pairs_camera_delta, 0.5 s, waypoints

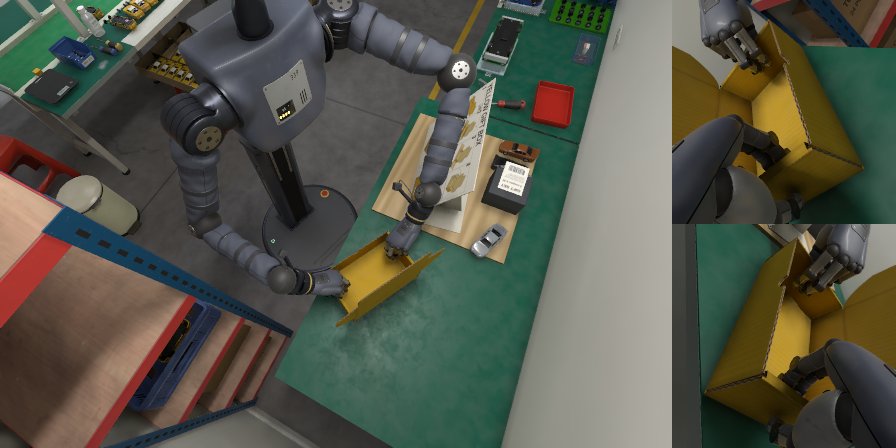R -2 207 973, 24 61 76, 91 -42 6, 15, tips 14 33 123, 23 61 125, 5 64 125, -10 42 56, -22 42 51. L 198 84 1017, 16 60 79, 77 -58 28, 16, tips 15 -32 123, 24 -62 125, 6 -64 125, -10 -43 56, -22 -42 52. Base. Camera 1815, -6 -41 -91

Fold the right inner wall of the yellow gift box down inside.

R: position x=+1 y=+1 z=+0 rotation rx=-0.1 ry=+0.1 rz=+0.0 grip=+10 thumb thumb_x=+1 thumb_y=-6 thumb_z=+1 index index_x=+0 index_y=+6 index_z=+1 middle middle_x=+0 middle_y=+3 middle_z=+0 ring ring_x=+0 ring_y=-2 ring_z=+8 little little_x=+0 little_y=-2 little_z=+7 | L: position x=+0 y=+0 z=+0 rotation rx=+0.0 ry=+0.0 rz=+0.0 grip=+67 thumb thumb_x=+0 thumb_y=+34 thumb_z=+1 index index_x=+0 index_y=-33 index_z=+0 middle middle_x=+0 middle_y=-32 middle_z=-1 ring ring_x=+0 ring_y=+2 ring_z=+8 little little_x=+0 little_y=+2 little_z=+6 | base forward=+0 left=+0 turn_left=+0.0
